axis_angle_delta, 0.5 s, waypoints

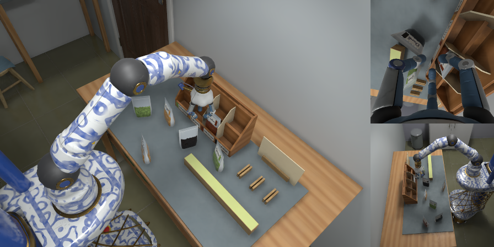R 611 -19 183, 1 2 -100, 98 -19 0, 30, tips 0 -23 147, 20 11 146, -20 12 146. Base. Camera 65 -529 1078, 41 45 -79, 74 -67 0

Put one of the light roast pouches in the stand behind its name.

position: -18.4 6.2 -0.2; rotation: -0.04 0.07 -1.00 13.9; gripper: 3.1; index: 0.0 0.0 0.0; middle: 0.0 0.0 0.0
base: 0.0 0.0 0.0
